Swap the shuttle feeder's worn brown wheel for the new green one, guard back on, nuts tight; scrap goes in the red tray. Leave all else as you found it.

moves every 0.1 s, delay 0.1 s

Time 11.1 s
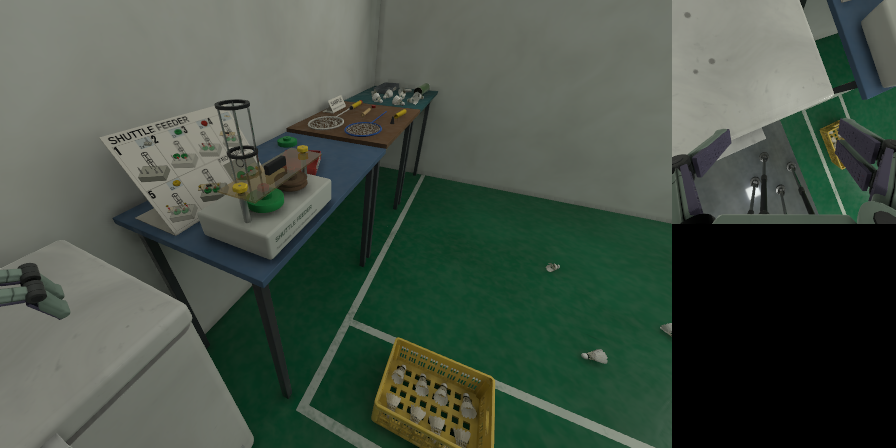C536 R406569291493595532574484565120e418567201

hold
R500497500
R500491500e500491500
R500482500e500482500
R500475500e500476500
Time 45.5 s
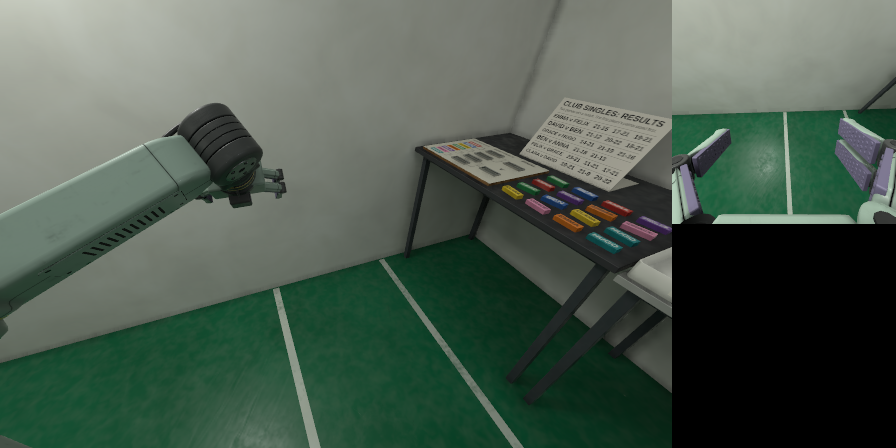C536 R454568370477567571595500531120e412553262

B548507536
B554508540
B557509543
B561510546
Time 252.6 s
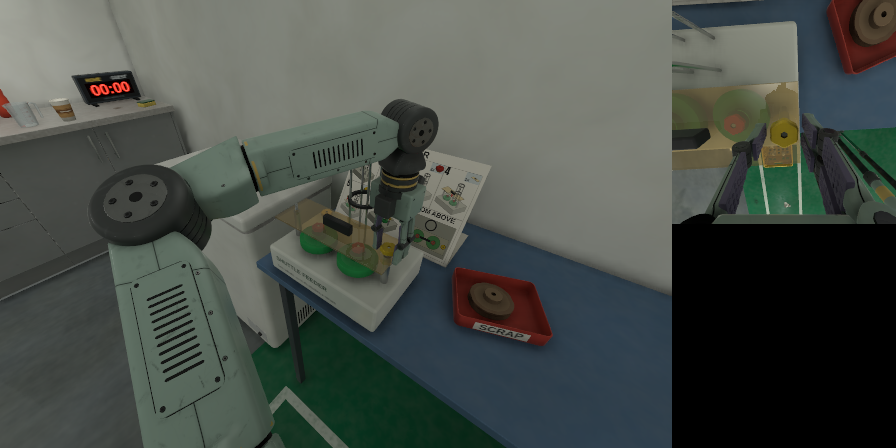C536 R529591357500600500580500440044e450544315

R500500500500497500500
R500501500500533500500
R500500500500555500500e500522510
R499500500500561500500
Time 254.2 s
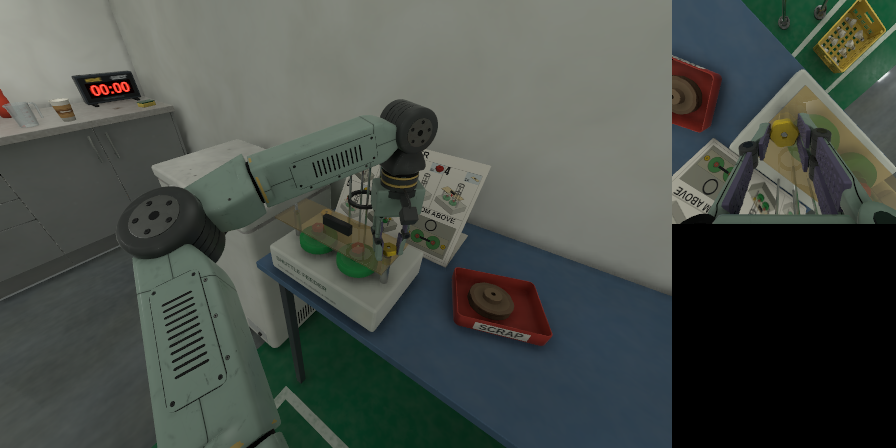C536 R529592357500600499400500502033e450553319

R499500500500526499500
hold
hold
R499500500500500499500
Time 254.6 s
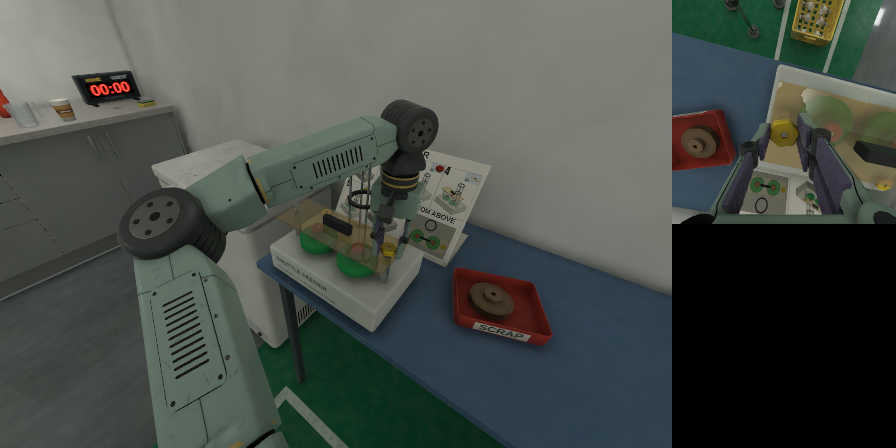C536 R529592357500600500410500543033e450553319

hold
R499500500500496499515
R499500500500477499511
R500500500500456499500
R500500500500443499500
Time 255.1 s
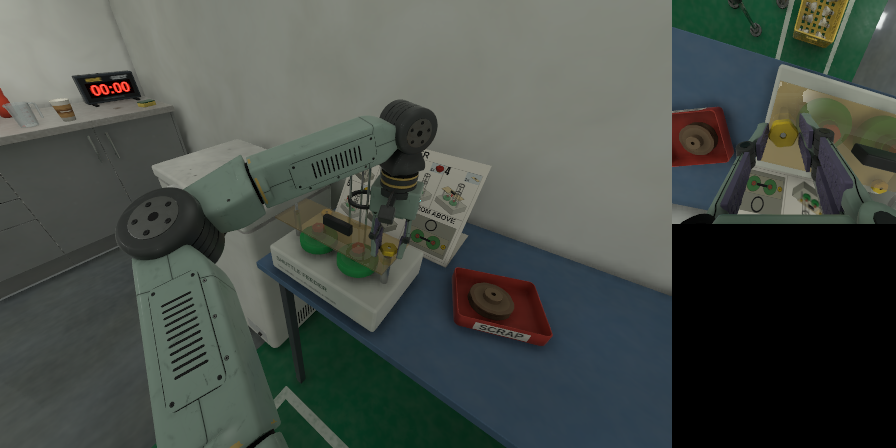C536 R529592357500600500405500533042e450553318

R500500500500439499500
R500500500500437500500
R500500500500438500500e501489495
R500500500500437500500e500498499
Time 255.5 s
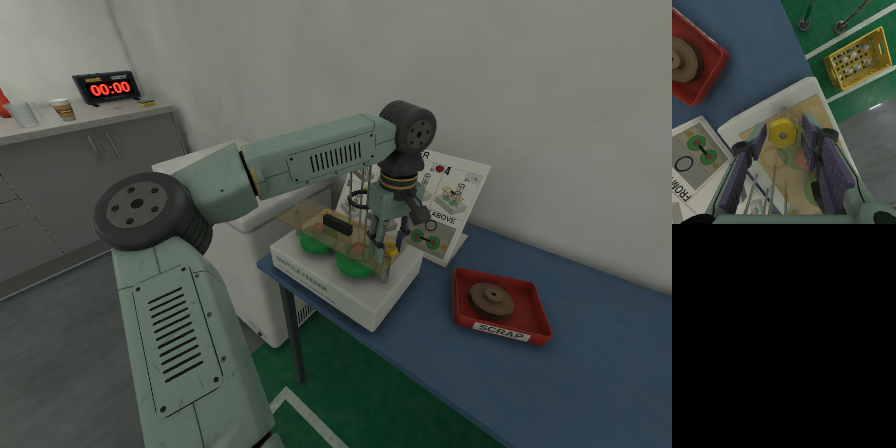C536 R529592357501600501412501452045e449545315

R500500500500438499500e500501501
R500499500500437499500e501499500
R500500500499437500500e501498500
R500500500499437500500e501503502
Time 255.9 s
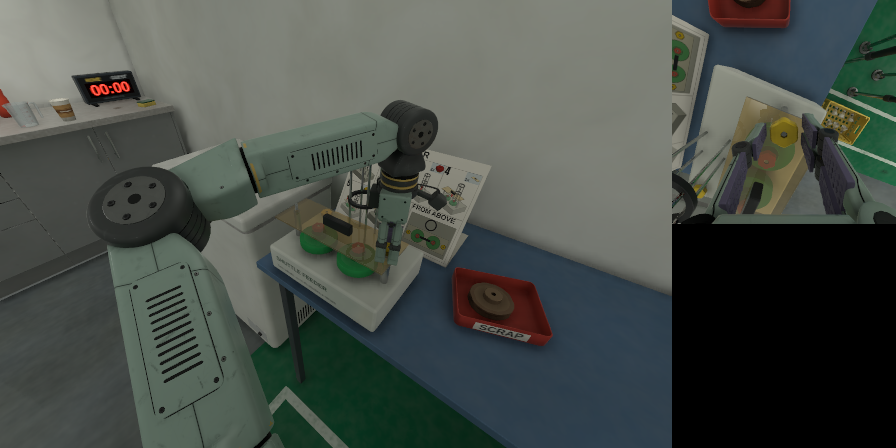C536 R528592357500600501483501402045e449544314

R500500500500438500500e501500501
R500500500500437500500e501501501
R500500500500439500500e501497500
R500500500499445500500e501499500
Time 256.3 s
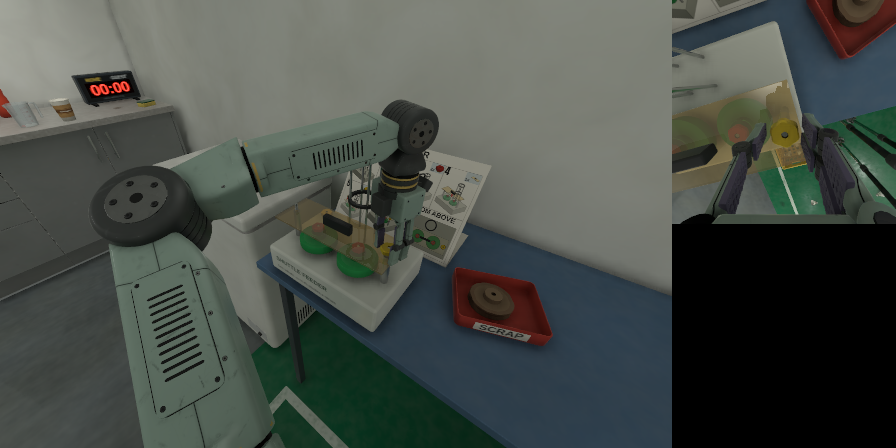C536 R528592357499600500565501424045e450544315

R500500500500460500480e500504503
R500500500500497500500
R500500500500534500500
R500500500500555500500
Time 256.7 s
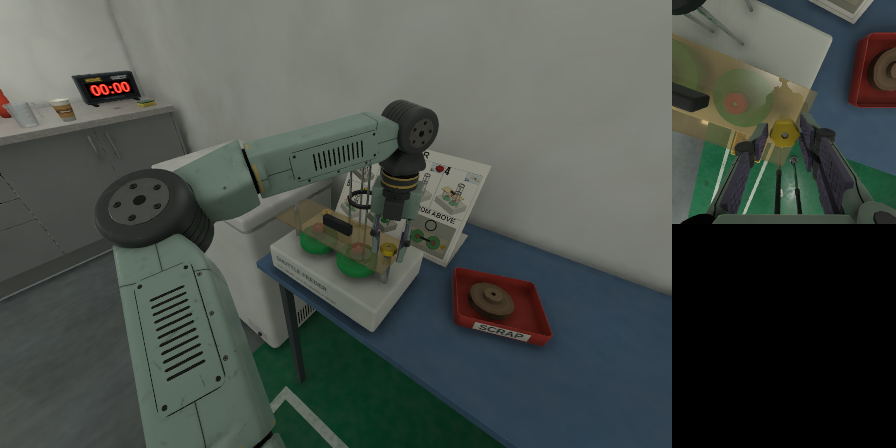C536 R528592357499600500594500465037e450546316

R499500500501562500500
R500500500501563500500e500510504
R500501500500564500500e500506502
R499501500500563500500e499502501
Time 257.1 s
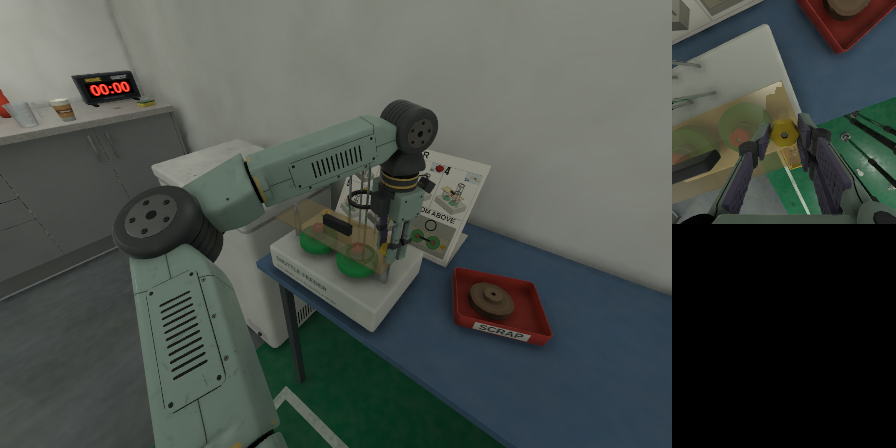C536 R529592357500600500538500408034e450552318

R499501500501562500500e499501500
R499501500501563500500e498499499
R499501500501563500500e498499498
R499501500501562500500e498503500
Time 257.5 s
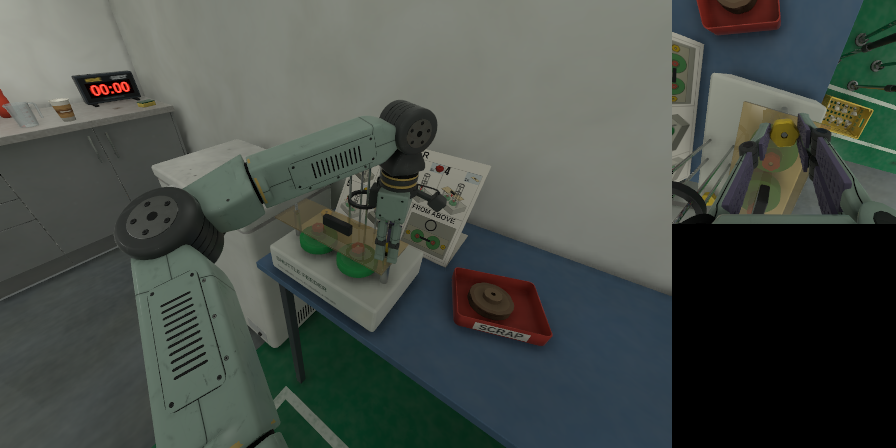C536 R529592357500600500452500412033e450553318

R499501500501562499500e498500499
R499501500501564499500
R499501500501562499500e497499498
R499501500501555499500e497500498
